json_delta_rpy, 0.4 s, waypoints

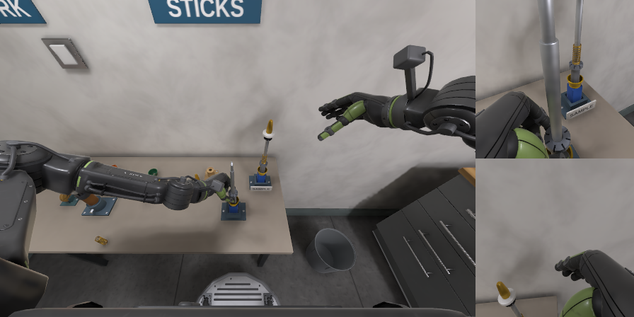R 461 -222 404, 23 63 -74, 94 -34 0, 96, tips 15 -12 123, 21 106 124, 4 106 125, -13 107 122, -28 104 102. L 400 16 135, -9 -53 -84, -99 15 1, 8, tips 15 -29 124, 15 -62 125, 7 -44 66, -10 -42 59, -21 -40 54. Base. Head 0 49. Camera 101 -1 673, 66 0 -75, 0 -100 0

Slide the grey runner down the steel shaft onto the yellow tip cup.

{"right": {"position": {"x": -0.2, "y": 0.1, "z": -0.6}}, "left": {"position": {"x": -0.2, "y": 0.3, "z": -7.0}, "rotation": {"roll": 0.0, "pitch": -0.3, "yaw": 0.0}, "grip": 0.00, "thumb": {"thumb_x": 0.4, "thumb_y": -5.3, "thumb_z": -1.2}, "index": {"index_x": 0.8, "index_y": 5.1, "index_z": -1.2}, "middle": {"middle_x": -0.1, "middle_y": 0.0, "middle_z": 0.4}, "ring": {"ring_x": -0.1, "ring_y": -0.1, "ring_z": -0.2}, "little": {"little_x": 0.8, "little_y": 0.0, "little_z": 0.6}}, "base": {"forward": 0.0, "left": -0.1, "turn_left": 0.0}, "head": {"pan": 0.1, "tilt": 0.0}}
